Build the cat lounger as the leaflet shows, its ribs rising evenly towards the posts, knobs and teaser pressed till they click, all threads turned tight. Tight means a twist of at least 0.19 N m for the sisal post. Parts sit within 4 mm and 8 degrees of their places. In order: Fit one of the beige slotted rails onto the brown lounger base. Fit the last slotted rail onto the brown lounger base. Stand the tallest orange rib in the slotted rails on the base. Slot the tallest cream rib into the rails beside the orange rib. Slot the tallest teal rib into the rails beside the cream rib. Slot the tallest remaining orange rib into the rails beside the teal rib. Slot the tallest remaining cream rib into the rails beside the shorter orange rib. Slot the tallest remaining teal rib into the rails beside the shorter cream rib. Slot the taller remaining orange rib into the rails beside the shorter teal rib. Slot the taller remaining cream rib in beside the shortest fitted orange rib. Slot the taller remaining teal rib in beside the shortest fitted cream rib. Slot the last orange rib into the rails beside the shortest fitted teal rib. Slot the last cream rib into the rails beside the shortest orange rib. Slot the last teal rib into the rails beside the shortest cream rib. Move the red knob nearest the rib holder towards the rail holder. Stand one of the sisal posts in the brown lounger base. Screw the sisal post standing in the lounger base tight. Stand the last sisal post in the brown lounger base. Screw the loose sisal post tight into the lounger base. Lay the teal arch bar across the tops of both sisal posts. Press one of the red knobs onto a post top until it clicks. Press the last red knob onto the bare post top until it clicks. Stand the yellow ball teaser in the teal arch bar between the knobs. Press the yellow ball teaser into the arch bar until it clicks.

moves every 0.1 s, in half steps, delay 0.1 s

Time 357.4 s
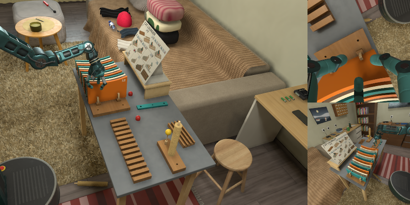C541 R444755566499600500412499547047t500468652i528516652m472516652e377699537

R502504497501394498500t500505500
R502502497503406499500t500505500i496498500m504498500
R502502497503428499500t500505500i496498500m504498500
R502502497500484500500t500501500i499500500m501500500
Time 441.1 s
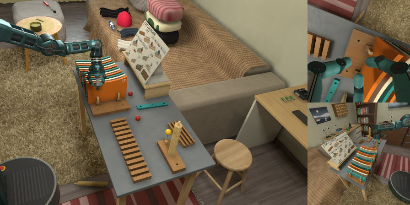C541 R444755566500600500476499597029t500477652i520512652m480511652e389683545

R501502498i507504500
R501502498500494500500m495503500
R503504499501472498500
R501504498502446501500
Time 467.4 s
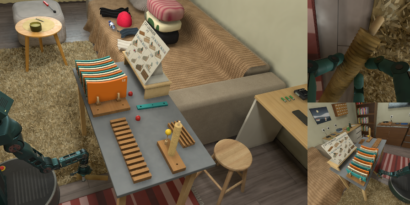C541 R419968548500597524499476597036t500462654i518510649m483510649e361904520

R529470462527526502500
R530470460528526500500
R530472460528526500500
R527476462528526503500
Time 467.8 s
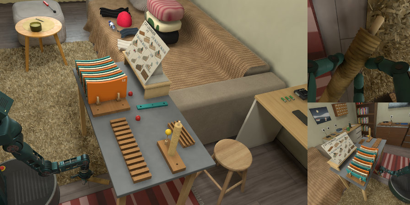C541 R424961541504591540515460590035t500462654i518510649m483510649e362905514

R527476465528528503500
R526476467528528500500
R524478468528526500500
R523480469528526503500
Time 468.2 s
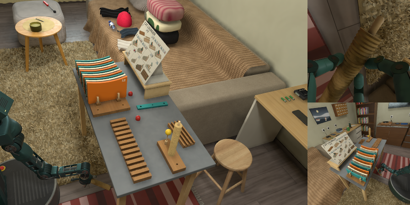C541 R430955534513582556532443576035t500462654i518510649m483510649e363905508

R522480471528526503500
R520482474527528502500
R517484475527528502500
R515484479528526503500
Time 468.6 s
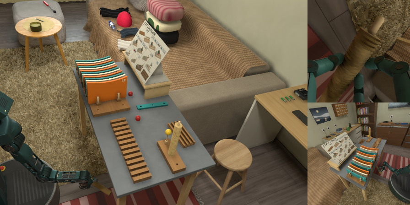C541 R434951529523569568546430555035t500462654i518510649m483510649e364905502

R514484480528526503500
R513486482528528503500
R509488484527528505500
R508490486527528505500
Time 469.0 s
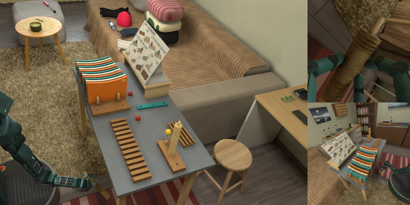C541 R438946525536555575556423530035t500462654i518510649m483510649e362905498

R505490487527528505500
R504490486527526505500
R503490488526526504500
R501490487526528504500
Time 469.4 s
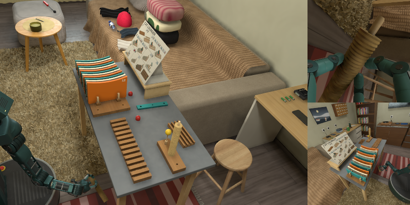C541 R439943522550542576562421503035t500462654i518510649m483510649e358906496

R498490487527528505500
R496490486527528505500
R496490484527528505500
R496490484527528505500
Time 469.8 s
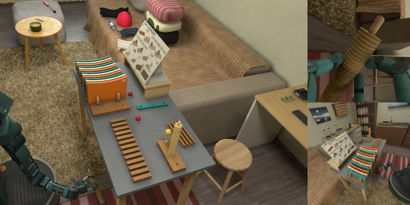C541 R439940520563530572562426476035t500462654i518510649m483510649e352908496

R494490483527528505500
R493488480527526505500
R493488480527526505500
R493488480527528505500
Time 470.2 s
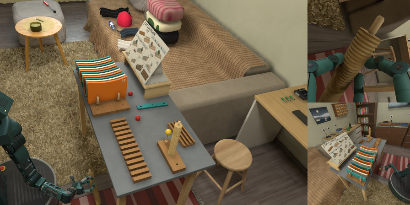C541 R438937516576519562557435450035t500462654i518510649m483510649e345910498

R492486479527528505500
R493484477528526503500
R494484478530526504500
R493484480530526504500
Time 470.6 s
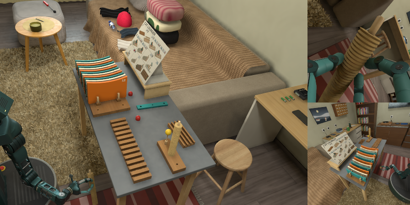C541 R437933511586511549547449428035t500462654i517510649m483510649e338911500

R493484480528526503500
R494484483528526503500
R496482484528526503500
R496482484530526501500
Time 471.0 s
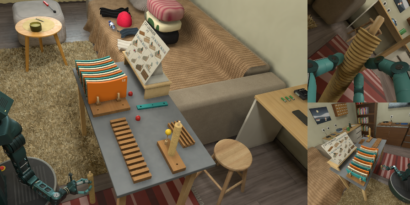C541 R436929506594505534533467412035t500462654i517510649m483510649e332911504

R496482484530526501500
R496482486528526503500
R498482487528526503500
R500486488522522502500
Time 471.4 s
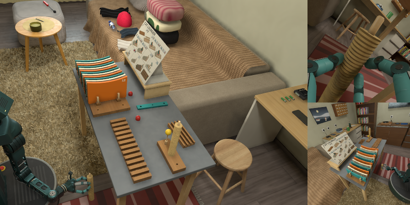C541 R435925503599501516516487402035t500462654i517510649m483510649e325911507

R500492493515516502500
R500496496509508501500
hold
hold
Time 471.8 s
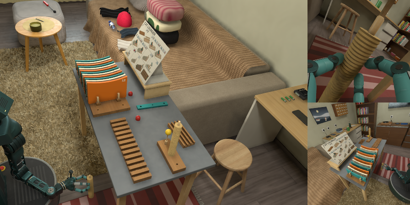C541 R435922501600502504504500400035t500462654i517510649m483510649e320911509

hold
R501500498
R501496498
R500490500e497486501
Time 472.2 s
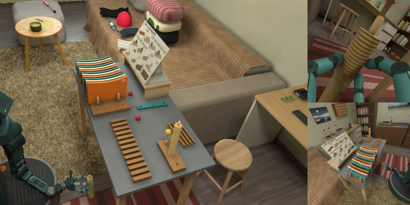C541 R435922501600501504504500400035t500462654i517510649m483510649e320911509

R500482500e497476501
R500474500e497468501
R503470499e497464501
R502462501e497458501
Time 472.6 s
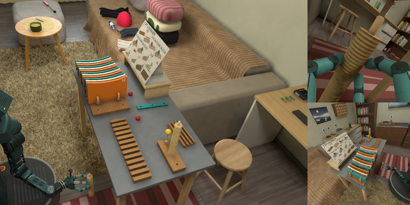C541 R435917501600501504504500400035t500462654i517510649m483510649e320907509

R500456500e497456501
R500450500e496456502
R501450498e496456502
R501452498e497456501
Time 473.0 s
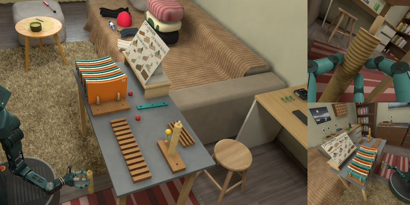C541 R435907501600501504504500400035t500462654i517510649m483510649e320898509

R501458498e497456501
R500460500e497456501
R500460500e497456501
R500460500e497456501
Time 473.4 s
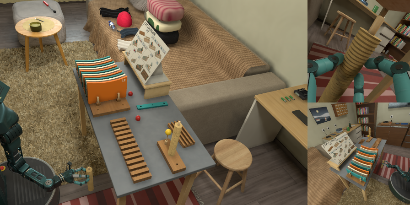C541 R435897501600501504504500400035t500462654i517510649m483510649e320889509

R501462498e497456501
R501460498e497456501
R501460498e497456501
R501458498e497456501
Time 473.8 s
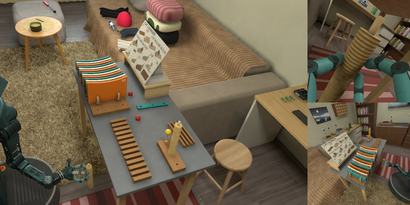C541 R435888501600501504504500400035t500462654i517510649m483510649e320880509

R501460498e497456501
R502460501e497456501
R502458501e497456501
R500458500e497456501
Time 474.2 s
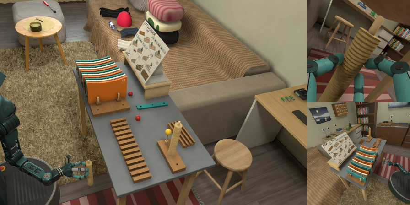C541 R435880501600501504504500400035t500462654i517510649m483510649e320871509

R501460498e497456501
R501462498e497456501
R501458498e497456501
R501458498e497456501
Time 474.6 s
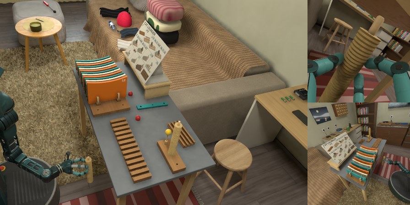C541 R435870501600501504504500400035t500462654i517510649m483510649e320862509

R501460498e497456501
R500460500e497456501
R500460500e496456502
R500458500e497456501
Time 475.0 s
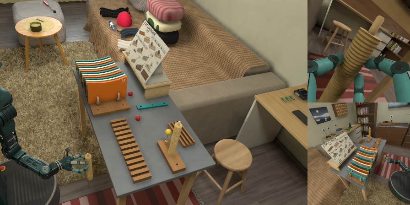C541 R435861501600501504504500400035t500462654i517510649m483510649e320853509

R503462499e497456501
R503460499e497456501
R501460498e497456501
R501460498e496456502
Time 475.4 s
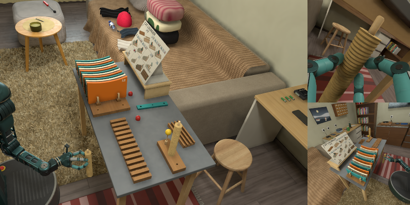C541 R435852501600501504504500400035t500462654i517510649m483510649e320844509

R501460498e496456502
R501460498e497456501
R501458498e496456502
R501458498e496456502
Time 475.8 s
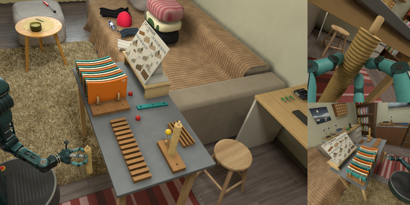C541 R435844501600501504504500400035t500462654i517510649m483510649e320835509

R500458500e496456502
R500460500e496456502
R503462499e497456501
R503464499e497456501
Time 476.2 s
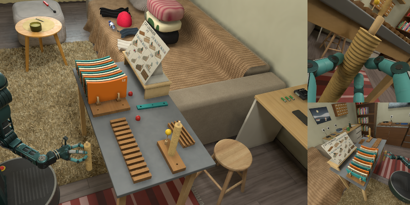C541 R435834501600501504504500400035t500462654i517510649m483510649e320826509

R501470498e497456501
R501476498e497464501
R501484498e497476501
R501492498e496488502
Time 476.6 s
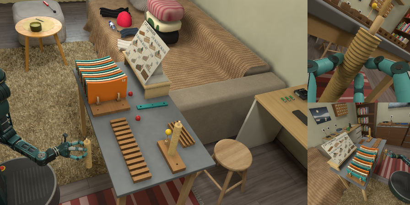C541 R435828501600501504504500400035t500462654i517510649m483510649e321817509

hold
hold
hold
R503498499
R503494499e495492501
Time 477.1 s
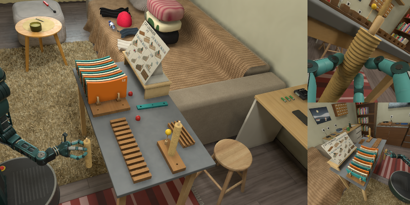C541 R435827501600501504504500400035t500462654i517510649m483510649e321816509

R501486498e495482501
R500480500e495474501
R500474500e495470501
R501468498e496464502
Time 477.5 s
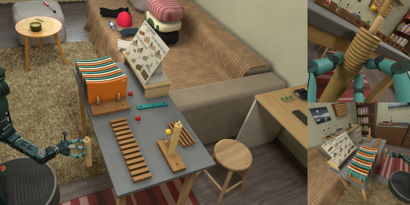C541 R435824501600501504504500400035t500462654i517510649m483510649e321813509

R501460498e496458502
R501454498e495456501
R501448498e495456501
R501450498e495456501
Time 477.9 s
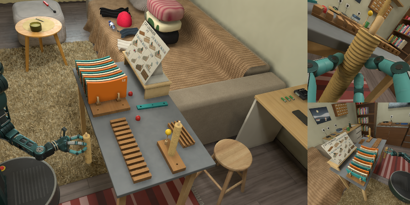C541 R435814501600501504504500400035t500462654i517510649m483510649e321805509

R501458498e496456502
R503460499e496456502
R503458499e497456501
R501456498e496456502
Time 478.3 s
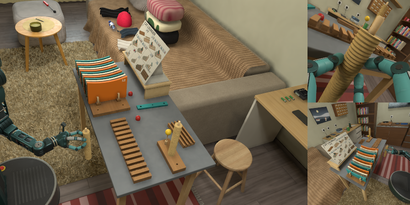C541 R435804501600501504504500400035t500462654i517510649m483510649e320796509

R501462498e496456502
R501462498e496456502
R503462499e496456502
R501458498e495456501
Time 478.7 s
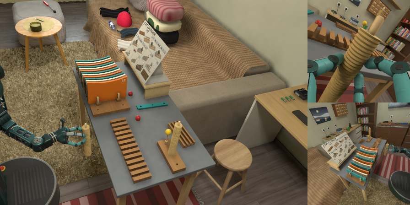C541 R435796501600501504504500400035t500462654i517510649m483510649e320787509

R501460498e495456501
R501460498e495456501
R501458498e495456501
R501458498e495456501
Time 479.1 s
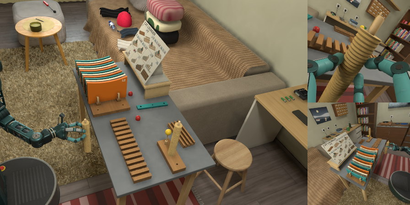C541 R435787501600501504504500400035t500462654i517510649m483510649e320778509

R501460498e495456501
R501462498e496456502
R503458499e495456501
R503458499e495456501
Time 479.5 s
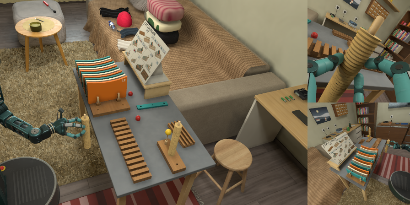C541 R435778501600501504504500400035t500462654i517510649m483510649e320769509

R501460498e495456501
R501462498e496456502
R501460498e495456501
R501460498e495456501
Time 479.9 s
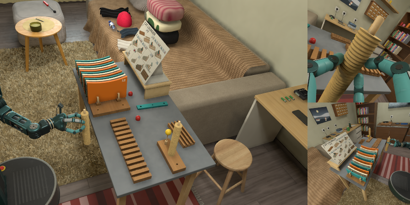C541 R435769501600501504504500400035t500462654i517510649m483510649e320760509

R501458498e495456501
R501460498e495456501
R503460499e496456502
R503460499e496456502
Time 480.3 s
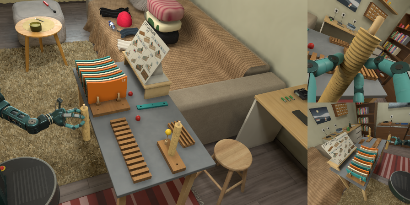C541 R435760501600501504504500400035t500462654i517510649m483510649e320751509

R502460497e496456502
R502460497e496456502
R501460498e495456501
R501460498e495456501
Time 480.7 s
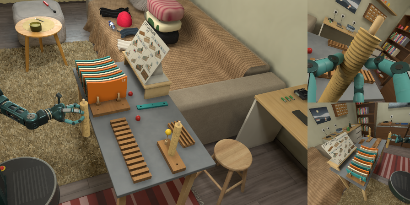C541 R435751501600501504504500400035t500462654i517510649m483510649e321742509

R501458498e495456501
R501458498e495456501
R503460499e495456501
R503462499e495456501
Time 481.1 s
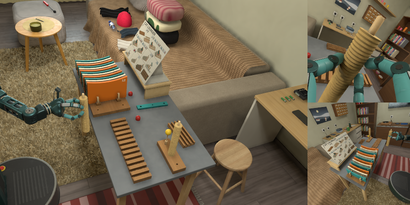C541 R435742501600501504504500400035t500462654i517510649m483510649e321733509

R502464497e496456502
R502470497e496456502
R501476498e497462501
R501482498e495474501
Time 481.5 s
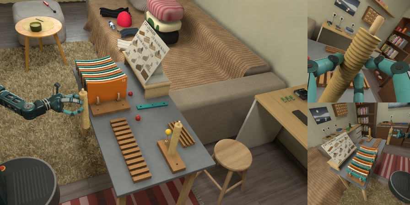C541 R435734501600501504504500400035t500462654i517510649m483510649e321724509

R501492498e495488501
hold
hold
B502500500
B511500498
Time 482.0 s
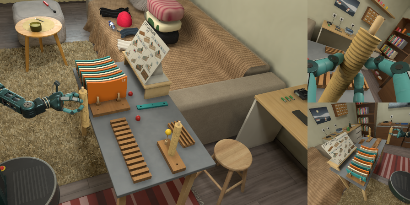C541 R435732501600501504504500400035t500462654i517510649m483510649e321721509

B526500496
R507504500 B538500494
B540500494
B531500495
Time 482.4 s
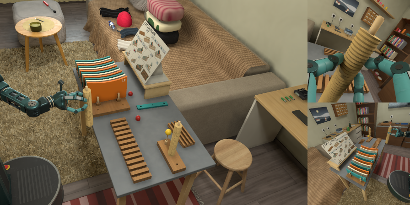C541 R442732503600501504504500400035t500462654i517510649m483510649e329721513

hold
hold
hold
hold
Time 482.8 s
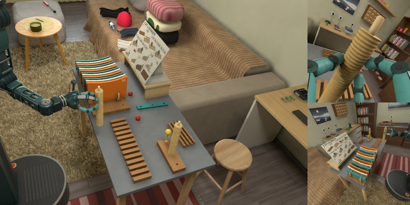C541 R453733506600502503503500400035t500462654i517510649m483510649e337721516

hold
hold
hold
hold
